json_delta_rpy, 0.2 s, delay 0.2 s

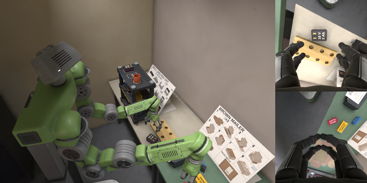R 558 -325 1160, 0 0 -100, 76 65 0, 0, tips 18 -8 146, 18 5 146, -18 6 146, -18 -7 146. L 529 240 892, 0 2 -100, -58 82 2, 94, tips 19 55 146, 18 -55 147, -18 -55 147, -18 55 146. Base. Camera 265 -721 2022, 12 77 -62, 98 -18 -3

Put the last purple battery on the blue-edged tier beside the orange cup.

{"left": {"position": {"x": -0.9, "y": -4.2, "z": -27.6}, "rotation": {"roll": -0.2, "pitch": 0.0, "yaw": 0.4}}}
